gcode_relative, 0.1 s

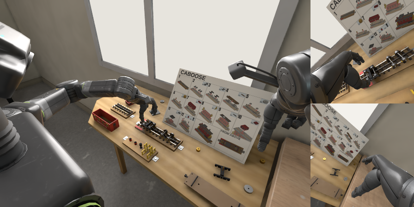R 443 -331 298, 0 0 -100, 100 0 0, 96, tips 15 -12 123, 23 105 125, 6 106 125, -10 40 67, -22 39 64. L 491 123 93, -1 1 -100, -100 0 1, 60, tips 15 -9 124, 24 -84 125, 7 -84 126, -10 -40 66, -21 -39 60. Base. Camera 53 -312 586, 62 54 -56, 64 -77 -3

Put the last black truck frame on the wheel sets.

T1 G91 G1 X1.6 Y1.6 Z-6.4 A0.1 B0.1 C0.5 S92.9
T1 M100 (thumb) 0.0 9.0 0.8
T1 M100 (index) -0.2 -7.2 1.1
T1 M100 (middle) -0.1 -6.3 0.1
T1 M100 (little) -0.2 0.4 -3.5
T2 G91 G1 X-2.1 Y6.6 Z3.0
